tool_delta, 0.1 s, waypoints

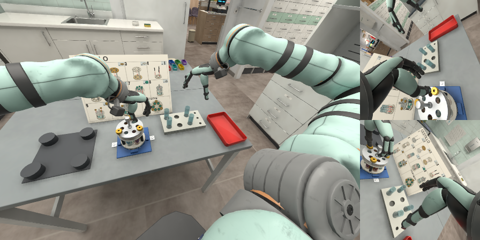R 82 255 402, 0 100 0, -74 0 68, 81, tips 13 -10 103, 20 89 104, 6 90 105. L -107 316 315, 0 100 -1, -61 0 -79, 30, tips 13 -18 105, 20 -61 105, 6 -61 105. Base. Camera 496, 7 71 70, 100 -9 0

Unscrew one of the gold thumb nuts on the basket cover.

R499501500499500501500t500500500m499500500 L488503536501500499499t500500500i500500500 B500499500
